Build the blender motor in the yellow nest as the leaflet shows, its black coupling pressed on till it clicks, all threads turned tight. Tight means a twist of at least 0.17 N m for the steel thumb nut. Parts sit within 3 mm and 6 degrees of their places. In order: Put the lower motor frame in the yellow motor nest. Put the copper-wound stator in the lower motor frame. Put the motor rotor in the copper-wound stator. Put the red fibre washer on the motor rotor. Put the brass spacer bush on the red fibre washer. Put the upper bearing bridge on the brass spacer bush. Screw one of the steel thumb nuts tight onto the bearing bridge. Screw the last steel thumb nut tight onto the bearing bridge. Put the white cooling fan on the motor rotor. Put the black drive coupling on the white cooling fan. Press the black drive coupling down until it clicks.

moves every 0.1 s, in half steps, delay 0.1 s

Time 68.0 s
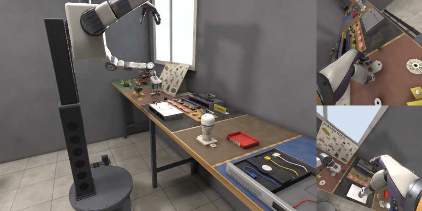C519 R485467588500600500591500541096t515488623i521606624m504606625r487607622l472604602e499434504 L489596625500600500448500585031t515476624i524431625m507430625r490460560l479461554e401537643

L468458525500458500500
L466460524499458502500i499508498r500499498l500499498
L466460524500458500500
L465462525500458500500
L464464527500458500500r499499499l500499499
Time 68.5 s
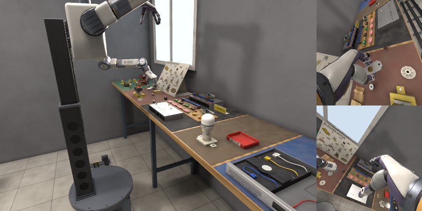C519 R485467588500600500591500541096t515488623i521606624m504606625r487607622l472604602e499434504 L481586631500600500422500562031t515476624i524430625m507430625r490458557l478459551e385535648

L464464527500460500500
L462466525500460500500
L462466525500458500500
L462466528499458502500
L462466528499458502500
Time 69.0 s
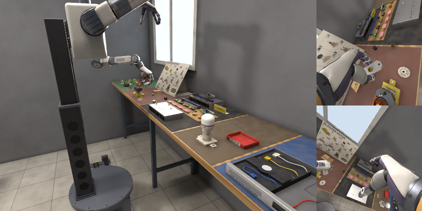C519 R485467588500600500591500541096t515488623i521606624m504606625r487607622l472604602e499434504 L472577638500600500405500531031t515476624i524430625m507430625r489458556l478458551e370532651

L461468530502460501500
L459470528502458501500
L459472528500458500500
L459474528500458500500e457496486
L458476530500458500500
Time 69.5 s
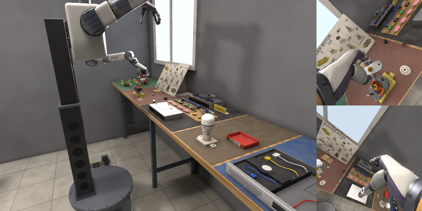C519 R485467588500600500591500541096t515488623i521606624m504606625r487607622l472604602e499434504 L462570645500600500400500496031t515476624i524430625m507430625r489458556l478458551e357528652

L457482531502460501500
L455492530502460501500
L464510527500464500500
L476530516499472502500
L489534506499482502500
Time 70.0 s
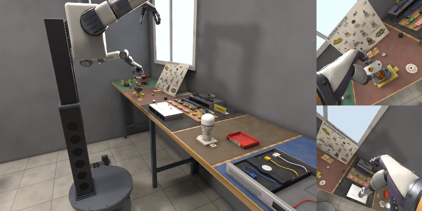C519 R485467588500600500591500541096t515488623i521606624m504606625r487607622l472604602e499434504 L453568652501600500407501464031t515476624i524430625m507430625r489458556l478458551e347528647

hold
L500506500t502482495m499508498r500499500
hold
L500500500
hold
